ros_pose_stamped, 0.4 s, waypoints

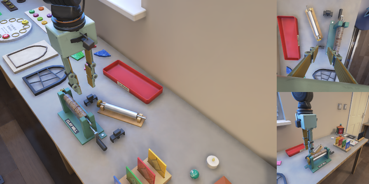R 635 488 122, 1 1 -100, -100 0 -1, 44. Camera 390 -100 702, 45 53 -72, 76 -65 0
pose: {position: {x: 0.6348, y: 0.4882, z: 0.1219}, orientation: {x: -0.709, y: 0.706, z: -0.001, w: 0.005}}
gripper: {position: 0.0437}

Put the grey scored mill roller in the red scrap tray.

pose: {position: {x: 0.5725, y: 0.4448, z: 0.1301}, orientation: {x: -0.709, y: 0.705, z: 0.000, w: -0.002}}
